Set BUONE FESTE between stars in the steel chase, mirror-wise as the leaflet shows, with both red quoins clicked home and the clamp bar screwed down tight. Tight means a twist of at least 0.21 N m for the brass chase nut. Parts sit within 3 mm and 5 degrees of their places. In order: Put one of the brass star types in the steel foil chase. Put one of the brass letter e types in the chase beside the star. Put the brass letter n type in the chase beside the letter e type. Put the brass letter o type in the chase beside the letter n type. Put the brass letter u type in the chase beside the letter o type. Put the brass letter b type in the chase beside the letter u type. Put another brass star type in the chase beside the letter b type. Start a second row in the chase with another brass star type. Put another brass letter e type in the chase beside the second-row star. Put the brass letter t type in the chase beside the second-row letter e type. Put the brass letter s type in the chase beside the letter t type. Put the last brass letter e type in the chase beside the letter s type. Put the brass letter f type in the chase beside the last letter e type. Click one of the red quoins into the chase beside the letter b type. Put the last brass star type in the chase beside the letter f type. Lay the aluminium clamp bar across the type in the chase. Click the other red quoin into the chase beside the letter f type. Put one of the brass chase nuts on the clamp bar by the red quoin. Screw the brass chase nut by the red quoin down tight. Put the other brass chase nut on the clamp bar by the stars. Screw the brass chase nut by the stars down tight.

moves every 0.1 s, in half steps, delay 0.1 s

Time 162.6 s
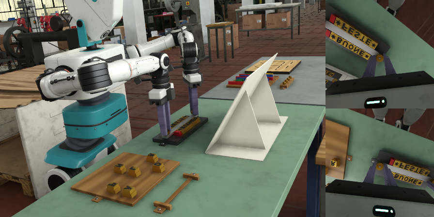C517 R491619555500600500548500588027e447548494 L522619605500600500493500600027e518546680

R500500500500610500500e497482503 L500500500500610500500
R500500500500610500500 L500500500500610500500
R500500500500610500500 L500500500500610500500e502508499
R500500500500610500500 L500500500500610500500
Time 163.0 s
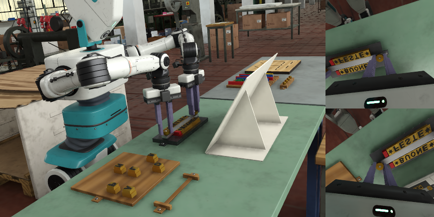C517 R491619555500600500597500523027e447545495 L522619605500600500570500571027e518548680

R500500500500610500500 L500502500500610500500
R500500500500610500500 L499502498500610500500e501504497
R500500500500610500500e498482505 L499502498500610500500
R500500500500610500500 L499502498500610500500
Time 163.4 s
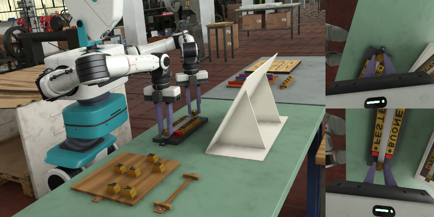C517 R491619555500600500582501442027e446542495 L522619605500600500600500495027e518549680

R500500500500610500500 L499502498500610500500
R500500500500610500500e497478508 L499502498500612500500
R500500500500610500500 L499502498500612500500
R500500500500610500500 L499502498500610500500e501504497
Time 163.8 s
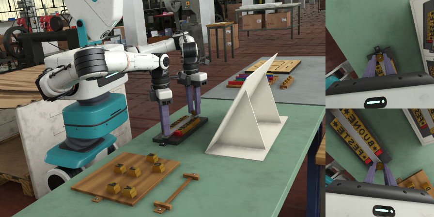C517 R491619555500600501500501400027e445536497 L522619605500600500553500415027e519552680

R500500500500610500500 L499500498500610500500
R500500500500610500500 L500500500500610500500
R500500500500610500500 L500500500500610500500e501506497
R500500500500610500500 L500500500500610500500
